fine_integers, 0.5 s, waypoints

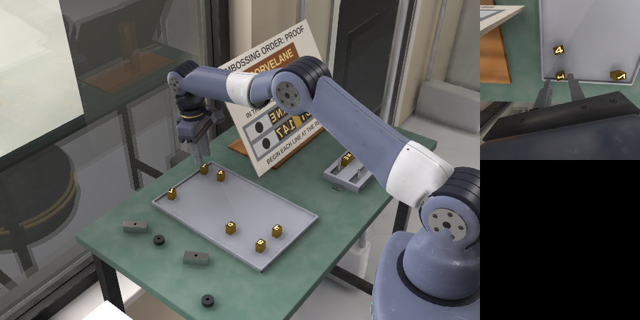R 651 -250 59, -13 1 -99, 7 100 0, 32. Base. Camera 212 780 874, 25 -76 -60, -95 -30 -2
65117,-25021,5881,-999,-30061,-75,3220,0,0,0

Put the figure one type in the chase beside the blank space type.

65061,-25020,5698,-971,-30077,-51,3220,-11,0,-2
